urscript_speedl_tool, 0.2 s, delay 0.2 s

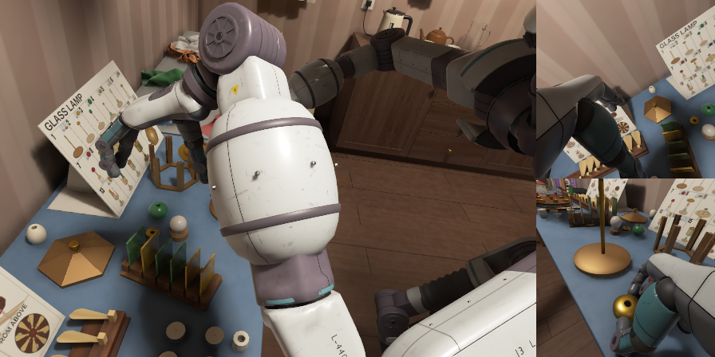R 51 732 928, 21 91 -37, -84 -2 -54, 26, tips 26 25 133, 25 91 135, 9 54 81. L -125 368 468, 0 100 0, 100 0 -6, 119, tips 22 14 152, 30 -130 154, 6 -130 154. Base. Camera 1481, 8 61 79, 99 -14 0

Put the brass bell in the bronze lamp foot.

speedl(in_tool([0.028, 0.005, -0.057, 0.00, 0.00, 0.00]), a=5) # right
rq_move(230) # right
set_thumb([0.000, 0.000, 0.000]) # right
set_index([0.000, 0.000, 0.000]) # right
set_middle([0.000, 0.005, -0.001]) # right
speedl(in_tool([0.000, 0.000, 0.000, 0.00, 0.00, 0.00]), a=5) # left
rq_move(0) # left
set_thumb([0.000, 0.000, 0.000]) # left
set_index([0.000, 0.000, 0.000]) # left
set_middle([0.000, 0.000, 0.000]) # left
set_base([0.000, 0.000, 0.00])
